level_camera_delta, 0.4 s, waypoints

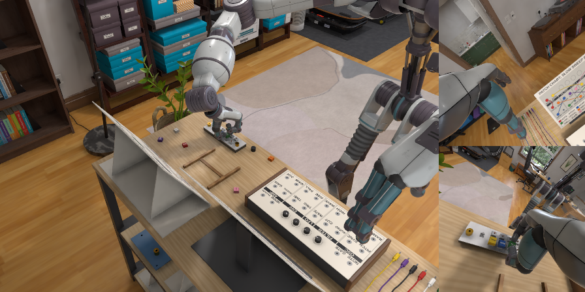R 24 897 1081, 0 100 0, 87 0 50, 3, tips 25 40 134, 27 73 136, 9 54 84. L 262 453 369, 0 100 0, 86 0 51, 119, tips 22 14 152, 30 -130 154, 6 -130 154. Base. Camera 936, -1 66 75, 100 1 0

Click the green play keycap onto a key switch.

R500495500500500500497t501507497i501493497m500501495 L500500500 B500500500
